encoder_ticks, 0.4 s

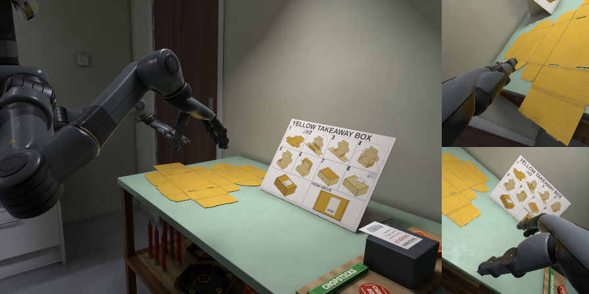R joints -22 63 41 143 70 -88 28, 407 -393 1060, 0 0 -100, 100 0 0, 93, tips 53 9 123, 30 119 118, 6 118 123, -18 112 119. L joints 33 50 -23 86 70 -60 -18, 675 286 883, 7 -5 -100, -79 61 -9, 29, tips 61 -102 74, 33 -143 96, 6 -153 101, -22 -144 97. Torso joints 631. Base. Camera -49 -1102 1261, 58 78 -23, 80 -60 2
1801,2765,2519,3674,2850,1050,2362,93,53,9,123,30,119,118,6,118,123,-18,112,119,2428,2617,1781,3027,2844,1367,1843,29,61,-102,74,33,-143,96,6,-153,101,-22,-144,97,631,0,0,2048

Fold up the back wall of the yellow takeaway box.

1801,2765,2519,3674,2850,1050,2362,28,60,102,74,33,142,98,6,151,104,-22,142,99,2428,2617,1781,3027,2844,1367,1843,29,58,-103,74,33,-142,97,6,-153,101,-22,-144,97,631,0,0,2048
